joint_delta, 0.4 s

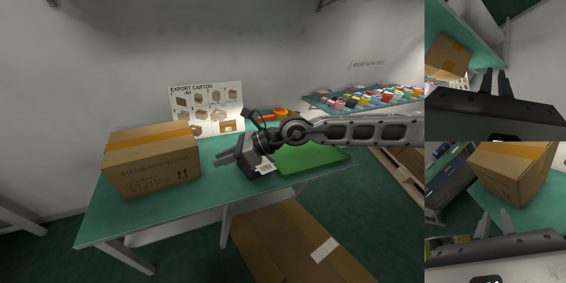R joints 97 60 -110 123 -74 25 -13, 404 -71 218, 22 77 -59, 90 -40 -18, 24. L joints 107 66 -126 26 -32 82 96, 482 619 258, 49 -37 -79, 61 79 0, 14. Torso joints 424. Base. Head -8 40. Camera 125 -12 527, 76 -11 -64, -14 -99 0

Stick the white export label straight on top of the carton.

R309567597435752504268500 L537475489569449510512488 E500500
